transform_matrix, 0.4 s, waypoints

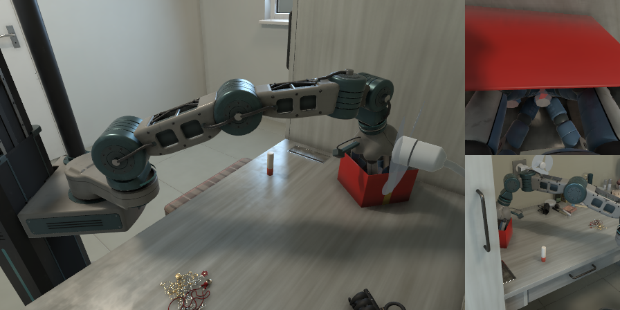R 820 -41 51, 36 20 -91, 49 79 36, 17, tips 0 -17 157, 18 0 157, 0 19 157, -18 0 158. Camera 407 -687 493, 3 87 -49, 100 -6 -4
matrix: -0.796 0.486 0.362 0.820 0.574 0.794 0.198 -0.041 -0.191 0.365 -0.911 0.051; gripper: 0.017; thumb: 0.000 -0.017 0.157; index: 0.018 0.000 0.157; middle: 0.000 0.019 0.157; ring: -0.018 0.000 0.158

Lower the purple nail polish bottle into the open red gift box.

matrix: -0.797 0.487 0.358 0.819 0.574 0.794 0.197 -0.041 -0.189 0.363 -0.913 0.049; gripper: 0.026; thumb: 0.000 -0.022 0.157; index: 0.023 0.000 0.157; middle: 0.000 0.023 0.157; ring: -0.022 0.000 0.158
